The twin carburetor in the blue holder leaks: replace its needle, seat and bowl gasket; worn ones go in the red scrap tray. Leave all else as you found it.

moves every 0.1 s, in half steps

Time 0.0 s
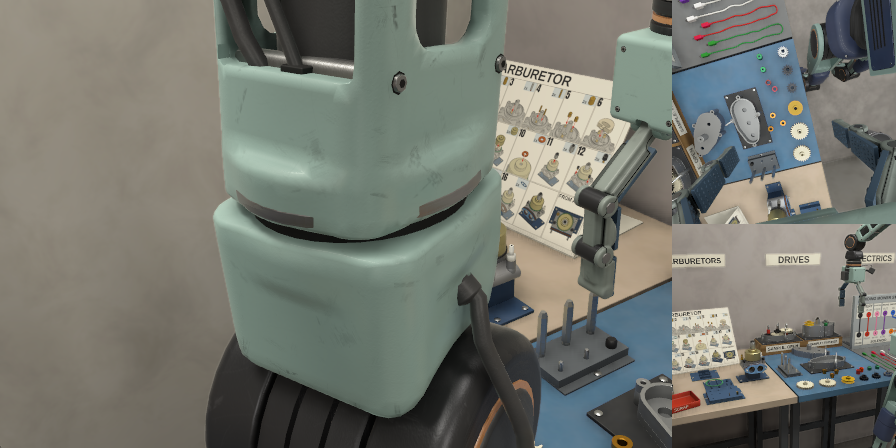C527 R558570365501600501411501454138e505458309

hold
B503502500
B510508500
B520517500
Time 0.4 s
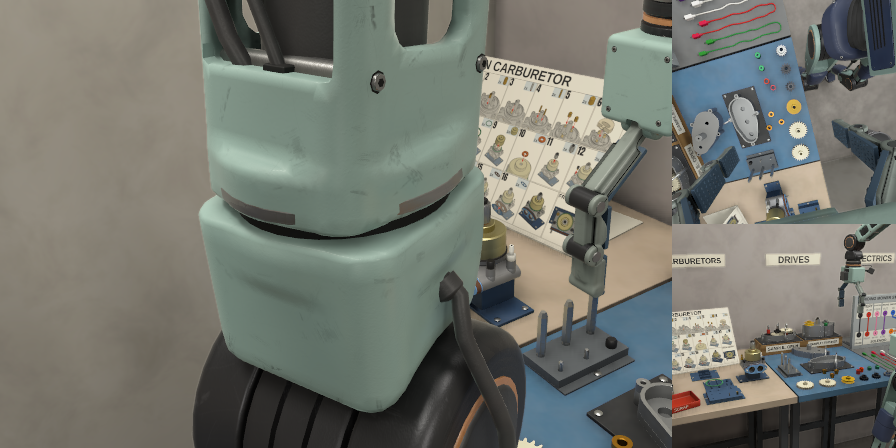C527 R556570367500600501411501454138e503458310

B528524500
B534529500
B537531500
B536530500
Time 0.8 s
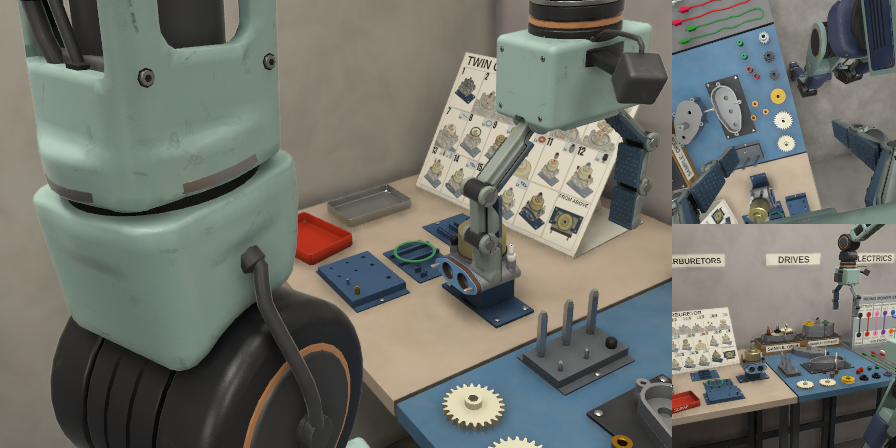C527 R537570374500600501411501454138e486458317

B532527500
B526522500
B517514500
B507506500
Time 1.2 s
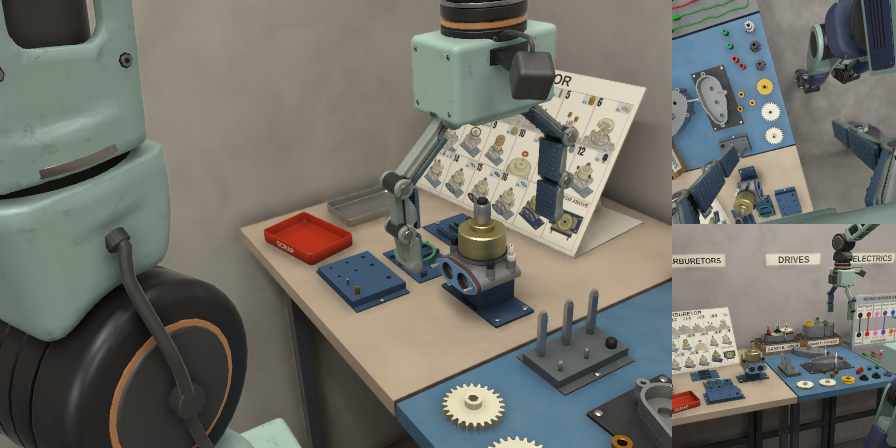C527 R524570379501600501411501454138e472458322

B506501500
B515499500
B529499500
B541500500
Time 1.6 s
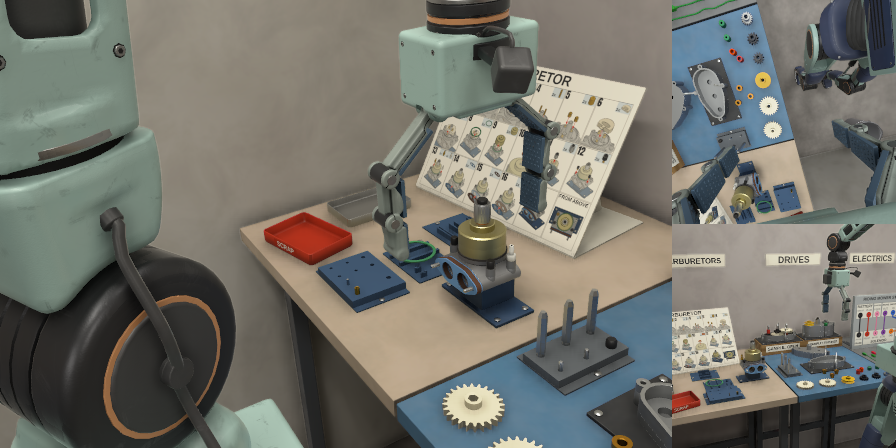C527 R521570387500600501411501454138e469458328

B551501500
B558502500
B562502500
B564501500
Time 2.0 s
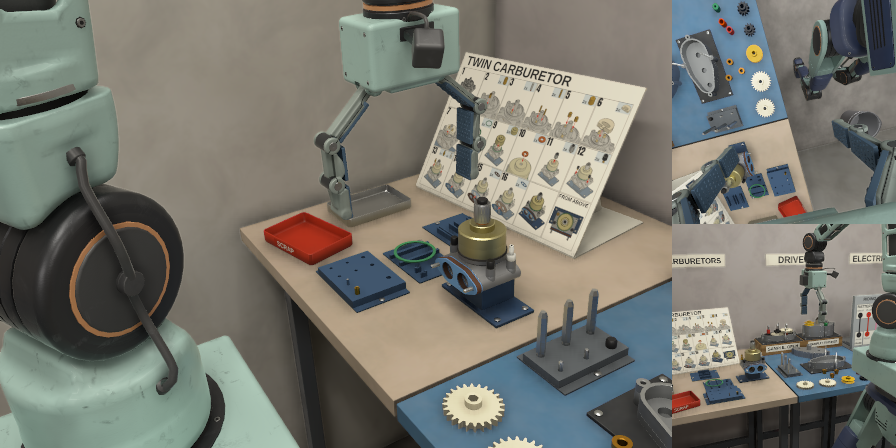C527 R509570409501600501411501454138e457458349

B564501500
B560501500
B553501500
B545501500
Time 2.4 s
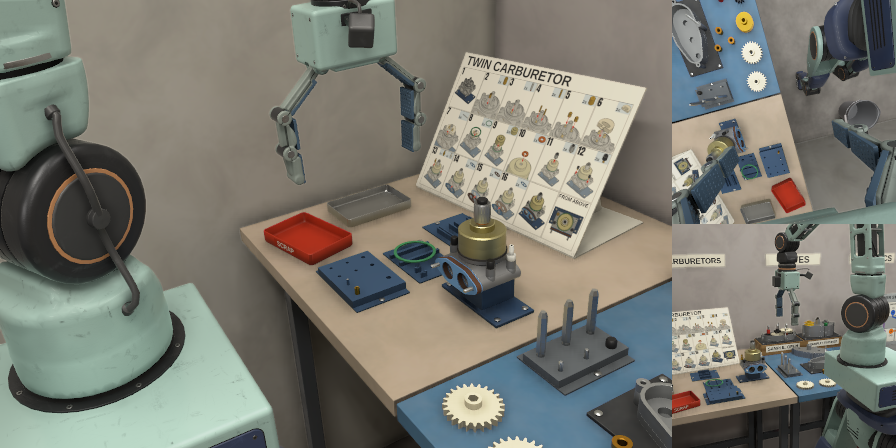C527 R497570432501600501411501454138e445458373

B535500500
B524500500
B511500500
hold
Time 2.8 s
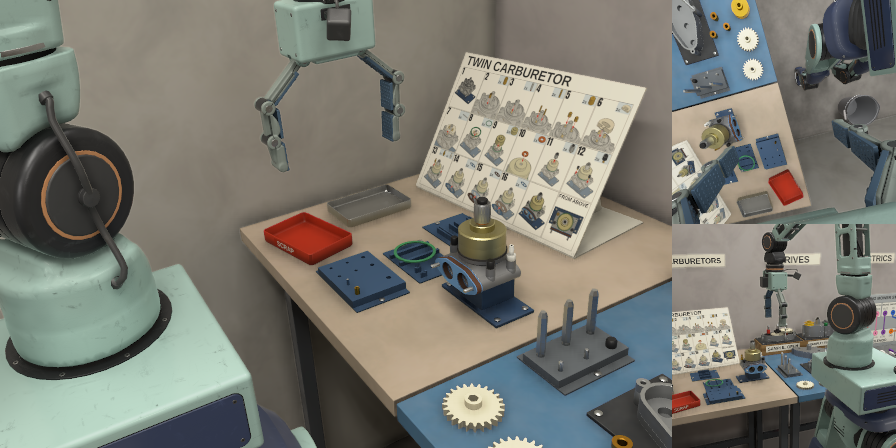C527 R492570440501600500411501454138e439458383

hold
hold
hold
hold
hold
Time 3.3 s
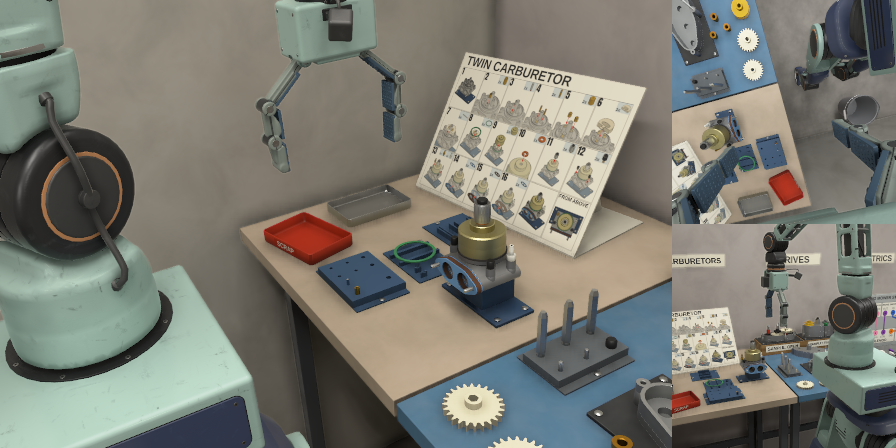C527 R493570439501600501411501454138e440458382

R513500507500526500460
R524500513500552500460
R530502517500566500460
R532502516500570500460
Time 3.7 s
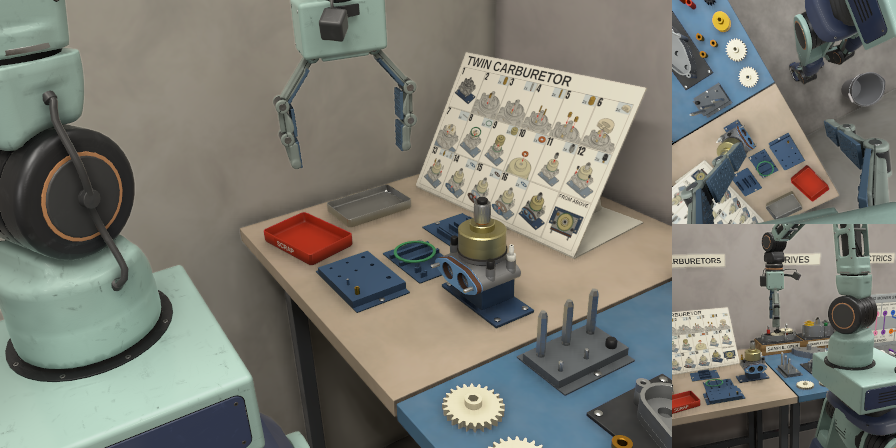C527 R497570441500600501401500484115e442459386

R534500516500570498460
R534500518500570498460
R532502518500570500460
R532502518500570500464
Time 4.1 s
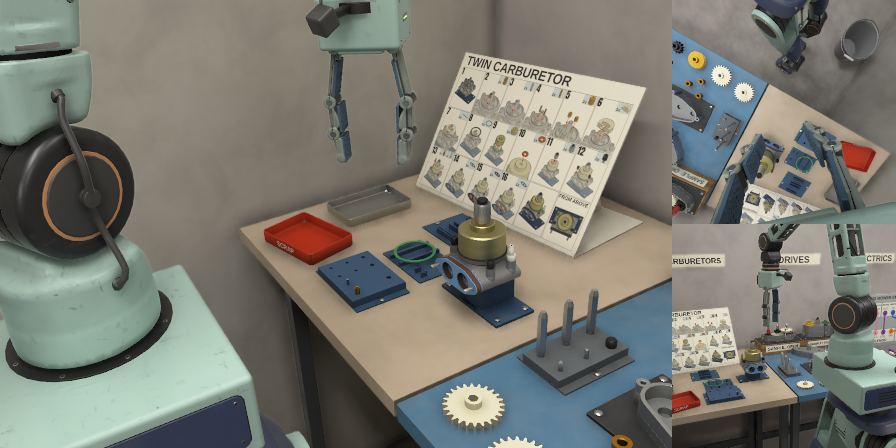C527 R504570445500600500407500537057e447460392

R532502518500570500500
R532504516500570498500
R532504516500570498500
R532502516500572500500
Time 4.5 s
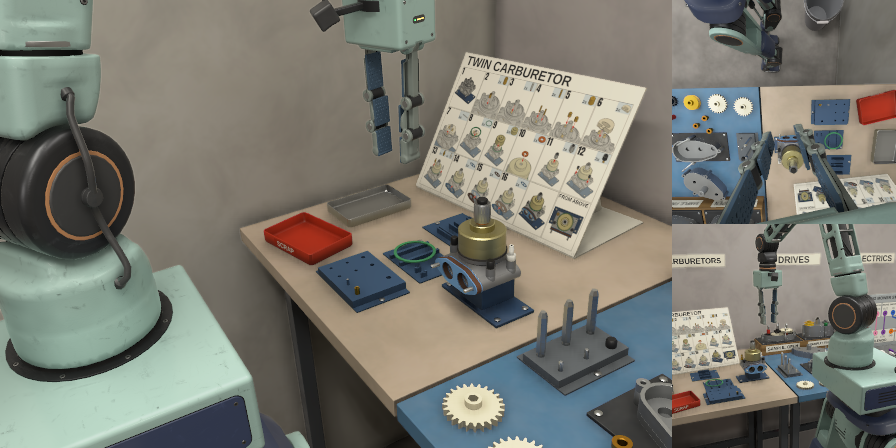C527 R511571449501600500439501579036e451463399

R532504518500572500500
R532506518500570498500
R532506516500570498500
R532506516500570498500
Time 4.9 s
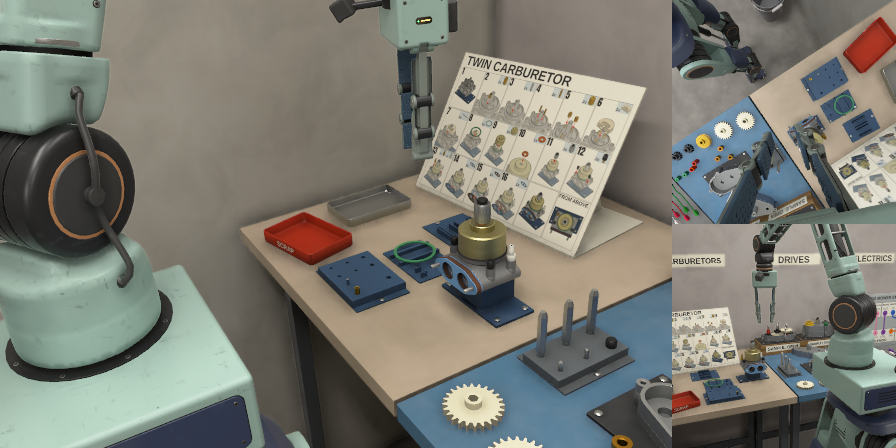C527 R518572453500600499488501599036e454466406

R532506516500570500500
R532508516500572500500e519516526
R532510516500572498500
R532510516500572498500
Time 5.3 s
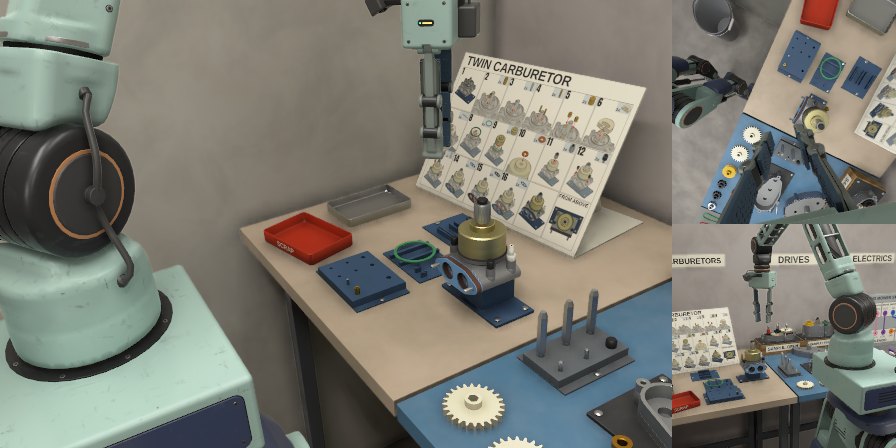C527 R525574456500600499541501591036e459469413

R530512517502570498500
R532514514500572498500
R530516515500572498500
R528518517500570498500
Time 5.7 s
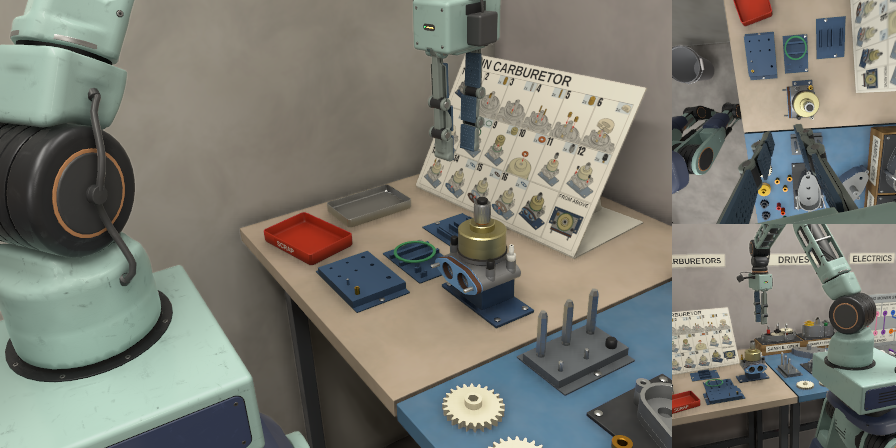C527 R532577460500600499582501557036e461474420

R526520515500570498500
R524522513502570498500
R521526510502570498500
R517530508500570500500
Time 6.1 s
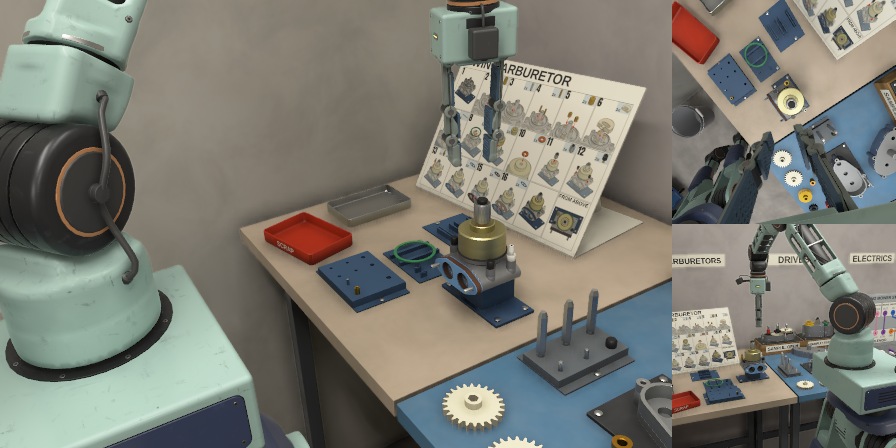C527 R537582463500600500600500507036e464480427

R513532507500568500500
R508530503500562498500
R502518500500538498500
R500506500
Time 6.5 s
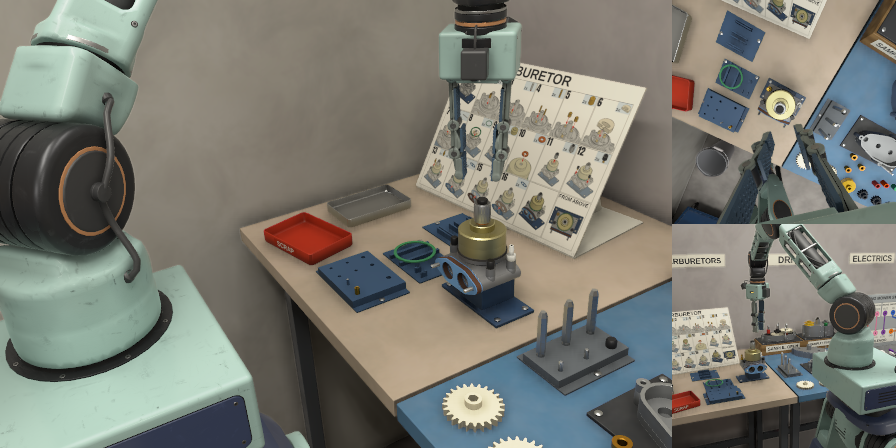C527 R539587464500600500594500465036e464485433

hold
hold
R503516512
R508532521
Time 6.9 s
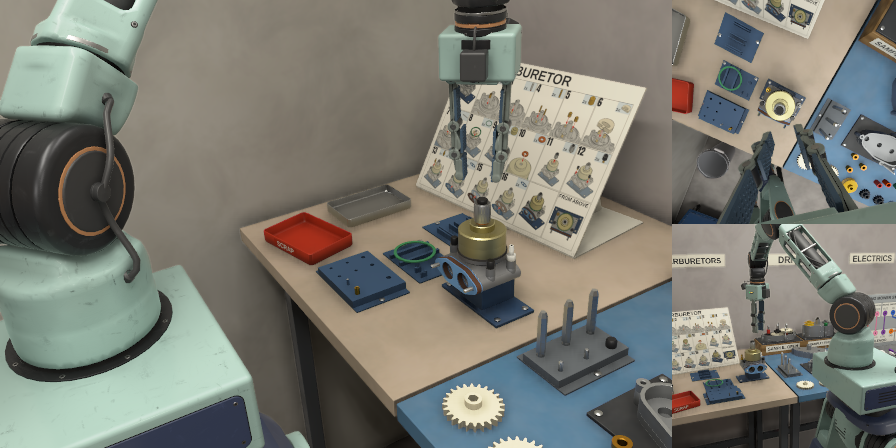C527 R539588465500600500594500465036e465486433

R511544527
R511544529
R509546523
R506548519
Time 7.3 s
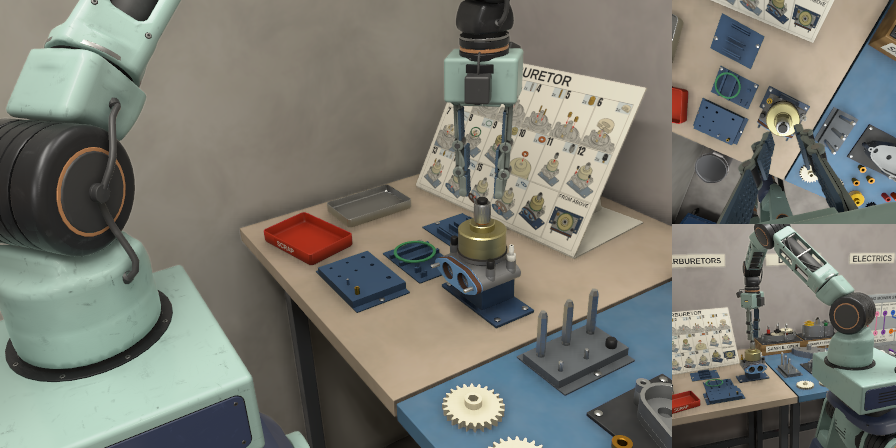C527 R542598471500600500594500465036e469493438

R505544509
R500536502
R500522498
R500508500
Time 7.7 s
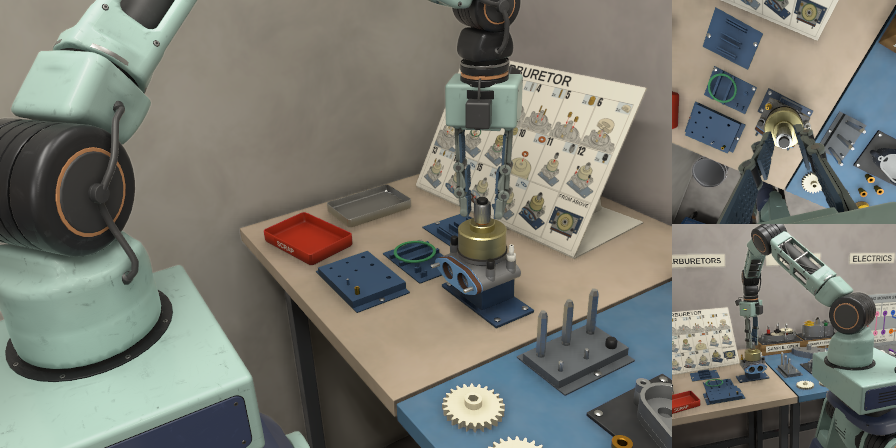C527 R542606472500600500594500465036e470497441

R500500500
R500500500500500500478
hold
hold
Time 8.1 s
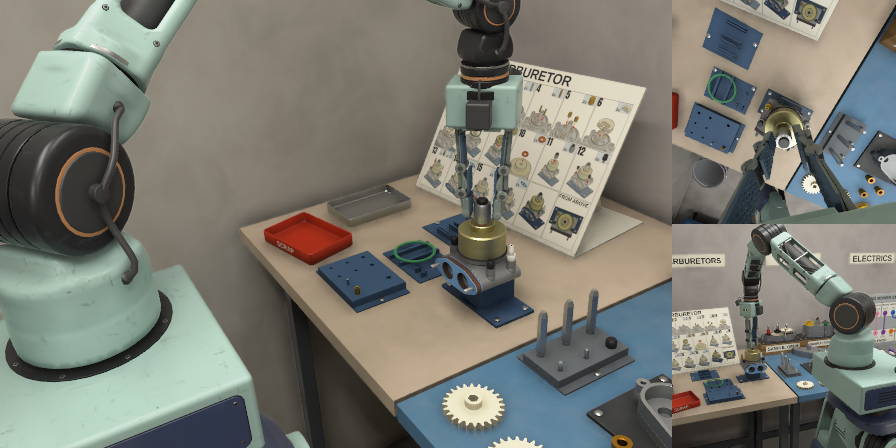C527 R542606472500600500594500465026e470497441

hold
hold
hold
hold
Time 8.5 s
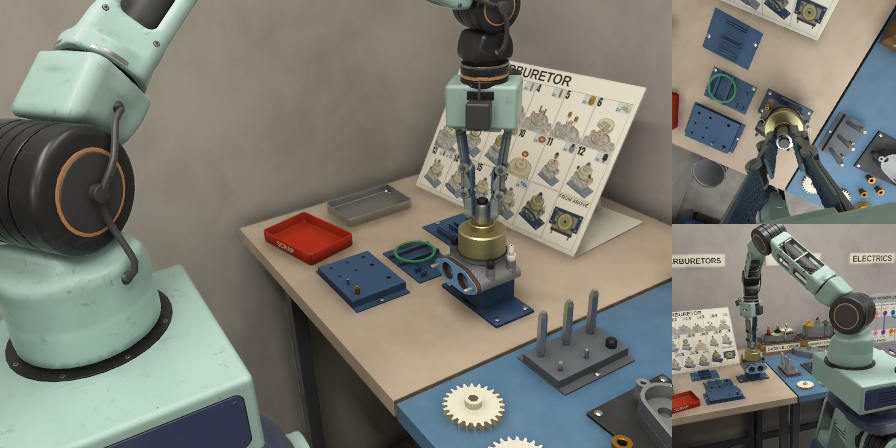C527 R542606472500600500594500465023e470497441

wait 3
R502498498
hold
hold
R502498498500458500500
R502498498500414500500
R502498498500396500500e523484471
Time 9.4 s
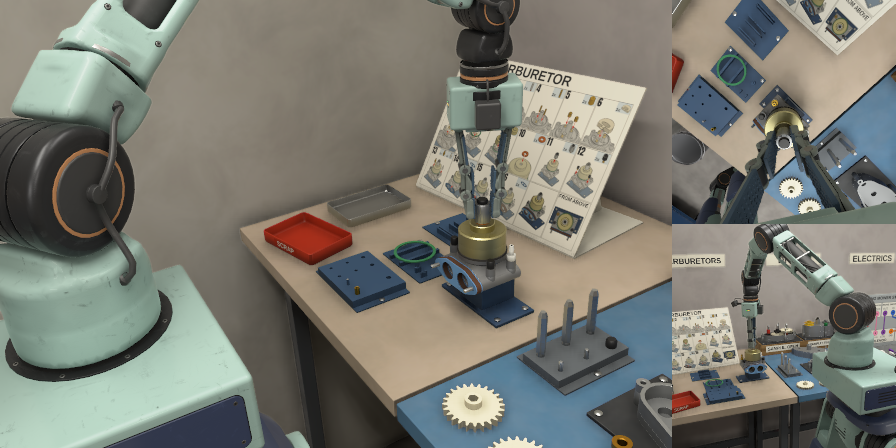C527 R542606472500600500600500505023e472496439

R502498498500394502500
R502498498502394502500
R502498500502396502500
R504498500500396502500
